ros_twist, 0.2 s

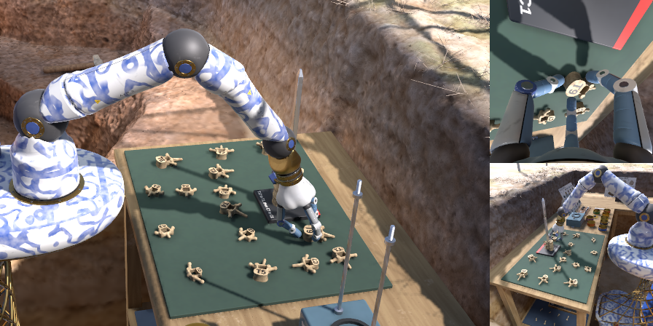R 643 -89 30, 33 -9 -94, 91 -23 34, 44, tips 0 -21 146, 30 17 146, -29 17 146. Base. Camera 47 -1475 1110, 25 82 -52, 96 -26 6

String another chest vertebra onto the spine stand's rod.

twist: {linear: {x: -0.001, y: 0.004, z: -0.005}, angular: {x: 0.00, y: 0.00, z: 0.00}}
gripper: {position: 0.035}
thumb: {thumb_x: 0.000, thumb_y: 0.017, thumb_z: 0.003}
index: {index_x: -0.019, index_y: -0.010, index_z: 0.000}
middle: {middle_x: 0.020, middle_y: -0.015, middle_z: 0.000}
cmd_vel: {linear: {x: 0.000, y: 0.000}, angular: {z: 0.00}}
